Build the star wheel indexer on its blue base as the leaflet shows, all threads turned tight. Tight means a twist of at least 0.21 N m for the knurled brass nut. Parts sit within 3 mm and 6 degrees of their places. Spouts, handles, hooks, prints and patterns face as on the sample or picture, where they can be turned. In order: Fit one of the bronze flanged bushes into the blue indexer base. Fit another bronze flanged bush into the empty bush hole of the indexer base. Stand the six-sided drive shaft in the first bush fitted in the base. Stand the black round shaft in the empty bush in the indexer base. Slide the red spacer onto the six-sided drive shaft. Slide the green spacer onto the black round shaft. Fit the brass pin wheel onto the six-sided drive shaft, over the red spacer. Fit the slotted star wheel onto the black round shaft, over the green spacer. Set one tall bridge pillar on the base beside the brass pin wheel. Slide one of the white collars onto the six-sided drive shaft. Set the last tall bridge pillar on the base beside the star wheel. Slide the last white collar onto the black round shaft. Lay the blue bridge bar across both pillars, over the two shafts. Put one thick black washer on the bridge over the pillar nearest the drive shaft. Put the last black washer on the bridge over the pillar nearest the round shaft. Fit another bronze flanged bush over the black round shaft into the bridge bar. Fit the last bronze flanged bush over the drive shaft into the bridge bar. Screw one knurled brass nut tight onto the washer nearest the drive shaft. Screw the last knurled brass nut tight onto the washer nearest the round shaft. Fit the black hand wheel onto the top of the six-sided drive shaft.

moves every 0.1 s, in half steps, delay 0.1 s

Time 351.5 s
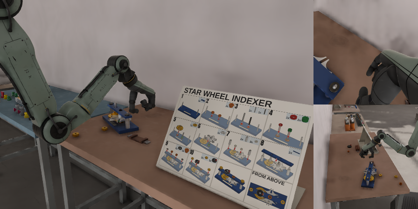C516 R485586519499600500581500558021t523528629i522584631m508552589r487549579e412573446

R601512466498534499500
R600512465499534497500
R601514463499534497500
R600516465499534497500
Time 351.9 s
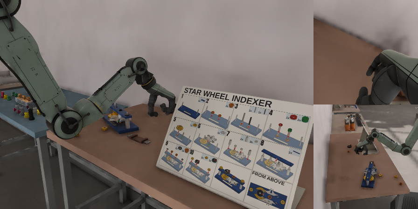C516 R510588510499600500594501533021t523528629i522584631m508552589r487549579e424569450

R601516466499534497500
R601516466499532497500
R601516466499532497500
R600518465499534497500
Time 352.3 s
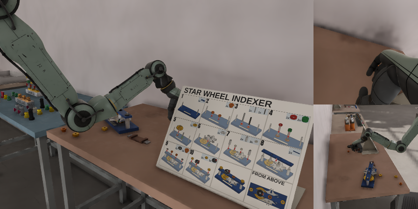C516 R530592504499600500599501512021t523528629i522584631m508553589r487549579e433565452

R600520465499534497500
R599522467499534497500
R590522468499530497500
R581522472499528497500
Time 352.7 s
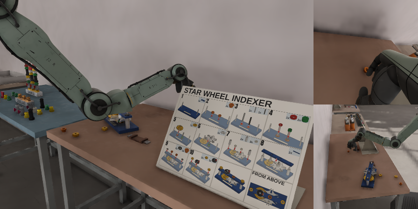C516 R552596496499600500599501486021t523528629i522584631m508553589r487549579e448555456

R568520477499524497500
R554520483499518497500
R537520488499514497500
R518516495501508498500
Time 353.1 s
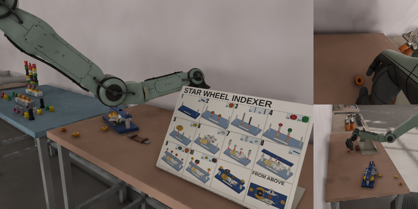C516 R567601490499600500595501469021t523528629i522584631m508553589r487549579e460544458

R507510500501504498500
hold
hold
hold
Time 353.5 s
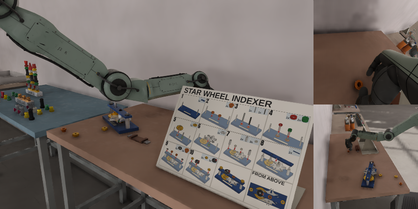C516 R570603490500600500593501464021t523528629i522584631m508553589r487549579e463541459

R498504506
R498510511
R496518509
R497524505
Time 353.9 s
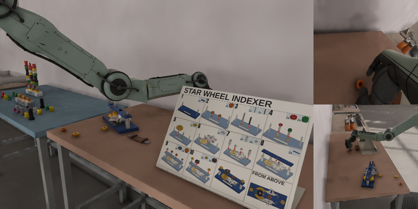C516 R570604491500600500594500465021t523528629i522584631m508553589r487549579e463541460

R499522502
R500514500
hold
hold
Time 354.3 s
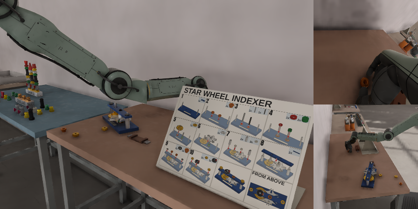C516 R569609492500600500593500465021t523528629i522584631m508553589r487549579e463540460

hold
R500500500
Rt500502500i501498500
Rt500505500i501494500
hold
Ri500494500
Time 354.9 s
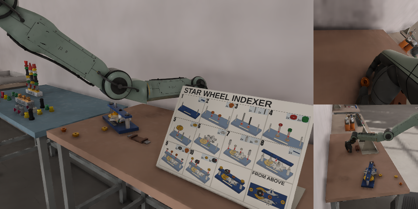C516 R569609492500600500593500464018t523530629i523582631m508553589r487549579e463540460

Rt500502500i501494500
Ri501494500
Rt500503500i501494500
Rt500499499i500499499
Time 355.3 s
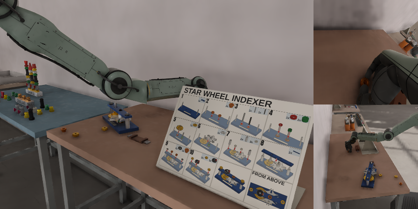C516 R569609492500600500593500464010t523534629i524574631m508553589r487549579e463540460

Rt500503498i500497498m500500499r500500499
Rm500500497r500500497
Rt500504499i500496499m500500496r500500496
Rt500504498i501495498m500500496
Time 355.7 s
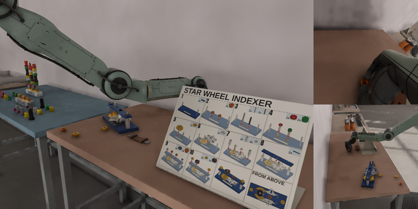C516 R569608492500600500593500464009t523535629i524573631m508553588r487549578e463540460

Ri501494497m500500496r500500497
Rt500505498i501493497m500500497r500501497
Rm500500497r500501497
hold
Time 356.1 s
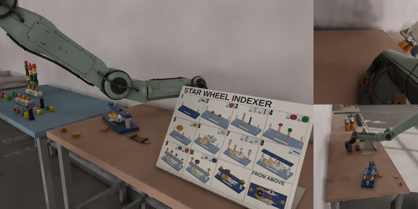C516 R569608492500600500593500464009t523535629i524573631m508553583r487549574e463540460

Rt500506497i501492496m500500497r500501498
hold
Rt501508496i502490495m500501498r500501497
hold
Rt500509496m500501498r500501498
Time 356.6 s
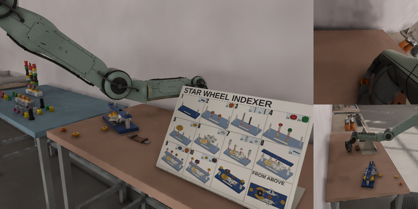C516 R569608491500600500593500464009t523535629i524573631m508553579r487551569e463540460

hold
R500500500
R497492501
R492482504500496500500
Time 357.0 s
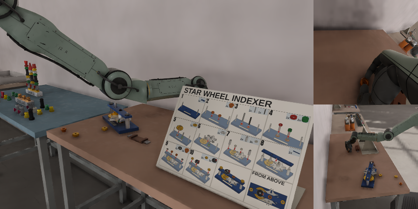C516 R569608492500600500593500464009t522535629i524573631m508554577r487552569e463541460

R475474512500492500500
R455472521500488500500
R437474530500484500500
R426474535500482500500m500500499r500500499
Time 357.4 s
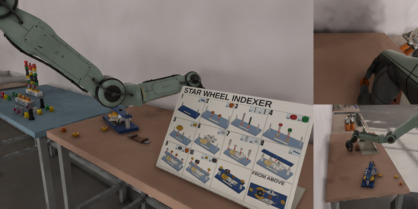C516 R560602496500600500596500473009t522535629i524573631m508554577r487552569e454549459

R417474539500480500500
R409474543499478502500
R407474544499478502500
R407476544499478502500
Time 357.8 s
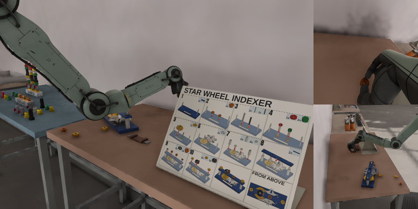C516 R541596505501600500599499488009t522535629i524573631m508554576r487552568e440559457

R407478544499478502500
R407478544501476503500
R405478545501476503500
R405480545501478503500
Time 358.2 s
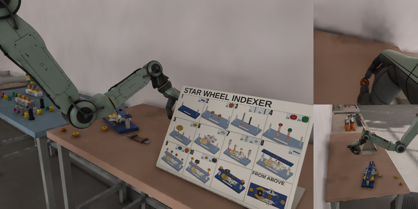C516 R523592513501600500600499503009t522535629i524573631m508554576r487552568e431564457

R405480545499478502500
R405480545499478502500
R407482547501478503500
R405484545501476503500
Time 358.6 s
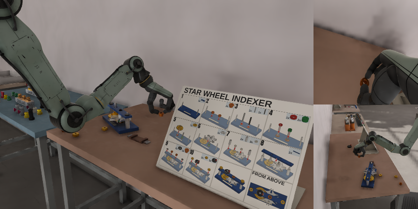C516 R502588523501600500598499520009t522535629i524573631m508554576r487552568e421568456

R405482545499476502500
R405482545500478500500
R405484545502478501500
R405486545501476503500
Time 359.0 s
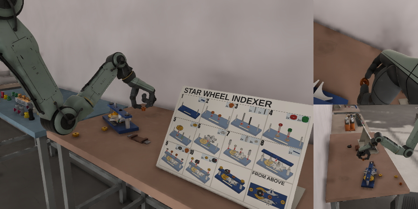C516 R481584533501600500593499536009t522535629i524573631m508554576r487552568e414570456

R409488543501478503500
R416492540501480503500
R430496533499484502500
R445502526499486502500
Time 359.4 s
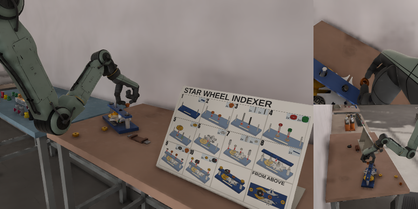C516 R462582541500600500586500551009t522535629i524573631m508554576r487552568e408571457

R463506519502490501500
R481508511502494501500
R491506503
hold
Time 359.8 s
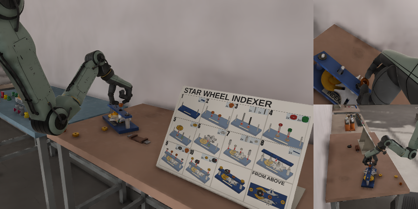C516 R455583545500600500583500556009t522535629i524573631m508554576r487552568e405572457

R500500500
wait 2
R500506500
R498516499
R498520499
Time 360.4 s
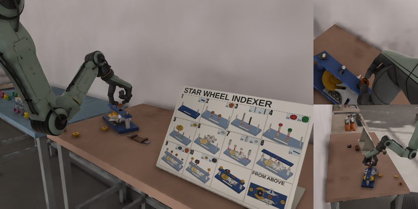C516 R455584545500600500583500556009t522535629i524573631m508554576r487552568e404572456

R500516500
R500510500
hold
hold
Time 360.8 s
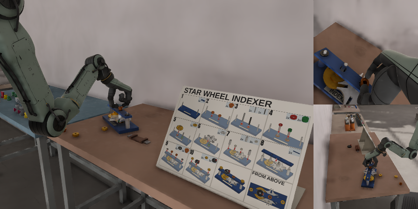C516 R455587545500600500583500556009t522535629i524573631m508554576r487552568e404572455

R500502500
R502504501
R501506503
hold
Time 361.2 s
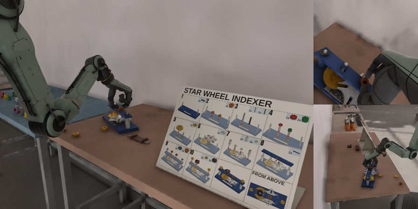C516 R455588545500600500583500556009t522535629i524573631m508554576r487552568e404572455

R500504500
R502506501
R500506500
R500508500
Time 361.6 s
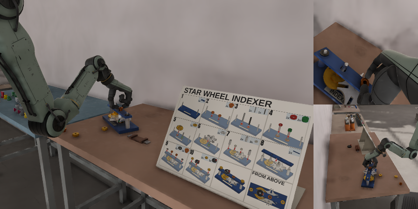C516 R455588545500600500583500556009t522535629i524573631m508554576r487552568e404572455

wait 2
R500506500
hold
R497506505
R495506508
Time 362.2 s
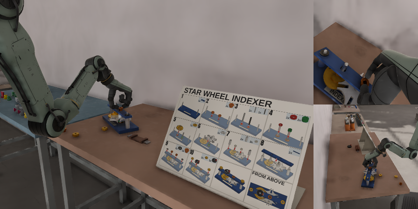C516 R455588545500600501583500556009t522535629i524573631m508554576r487552568e404572454

R500506507
R506506506
R509506501t502510495i502491496
R511506498
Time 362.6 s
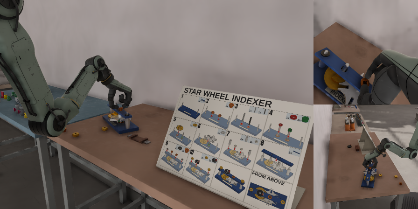C516 R455588546500600500583500556009t522535630i524573631m508554576r487552568e404572455

R511506495
R507504493
R503504492
R497504493
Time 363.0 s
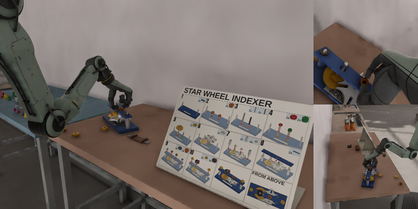C516 R455589545500600500583500556009t524535629i525573631m508554576r487552568e404573454

R493504496
R491504499
R492504504
R493504510
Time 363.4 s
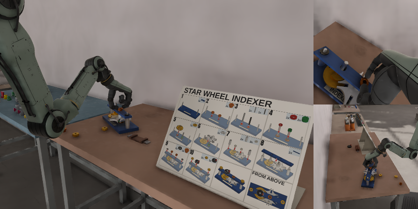C516 R455589544500600500583500556009t523536629i525574631m508554576r487552568e403573454

R496502509
R501502510
R504504505
R506506499
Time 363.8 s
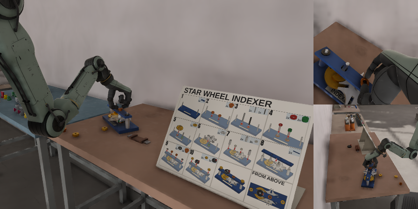C516 R454589545500600500583500556009t522536629i524574631m508554576r487552568e404572455

R504506498
hold
hold
R502510501t502512494i502486493
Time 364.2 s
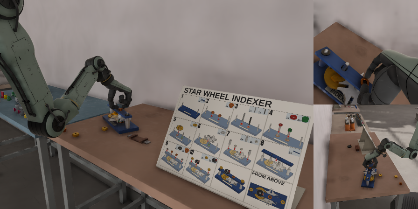C516 R455589545500600500583500556009t523536629i525574631m508554576r487552568e404572454

R500516500t502513494i502485493
R500520500
R502526501
R502528501
